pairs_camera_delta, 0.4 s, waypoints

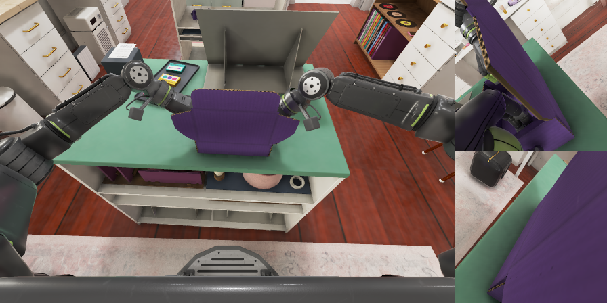R 108 -34 607, 6 57 82, -100 -3 9, 66, tips 15 6 124, 24 88 126, 6 87 125, -10 40 66, -22 39 60. L -86 -55 599, 14 59 80, -99 4 15, 8, tips 15 -36 123, 24 -59 126, 6 -59 125, -10 -43 56, -22 -42 51. Base. Head 0 55. Camera 1228, 0 -57 -82

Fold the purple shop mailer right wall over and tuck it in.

R: position x=+3 y=+5 z=+5 rotation rx=-0.4 ry=+0.9 rz=-0.8 grip=-1 thumb thumb_x=+0 thumb_y=-1 thumb_z=+0 index index_x=+0 index_y=+0 index_z=-1 middle middle_x=+1 middle_y=-2 middle_z=+1 ring ring_x=+0 ring_y=+0 ring_z=+0 little little_x=+0 little_y=+0 little_z=+0 | L: position x=+0 y=+4 z=+6 grip=-3 thumb thumb_x=+0 thumb_y=-3 thumb_z=-1 index index_x=+0 index_y=+1 index_z=+0 middle middle_x=+0 middle_y=+0 middle_z=+0 ring ring_x=+0 ring_y=+0 ring_z=+0 little little_x=+0 little_y=+0 little_z=+0 | base forward=+0 left=+0 turn_left=+0.0
